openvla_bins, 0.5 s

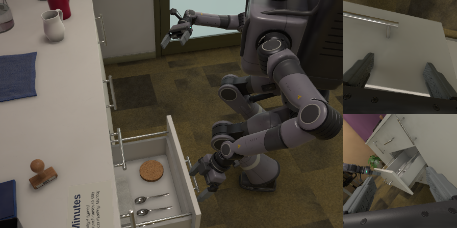R 6 -318 1500, -40 72 -57, -81 2 58, 94. L 86 249 1159, -51 66 55, 22 72 -66, 93. Camera 1181, 0 -69 -73

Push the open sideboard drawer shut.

128 128 128 128 128 128 255 42 142 113 125 119 136 254
